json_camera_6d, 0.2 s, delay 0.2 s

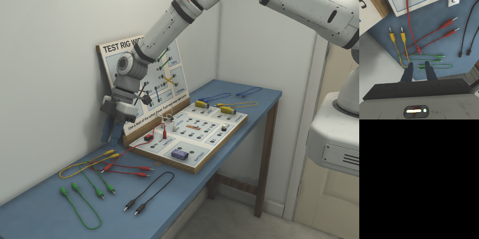R -205 61 880, -31 95 7, 72 29 -63, 31. Base. Camera 1346, 0 -90 -43
{"arm": {"position": [-0.205, 0.061, 0.880], "rotation": [0.616, 0.143, 0.775, 0.723, 0.287, -0.628], "gripper": 0.031}, "base": [0.000, 0.000, 0.000]}

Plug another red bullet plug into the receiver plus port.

{"arm": {"position": [-0.212, 0.084, 0.880], "rotation": [0.599, 0.332, 0.728, 0.655, 0.319, -0.685], "gripper": 0.031}, "base": [0.000, 0.000, 0.000]}
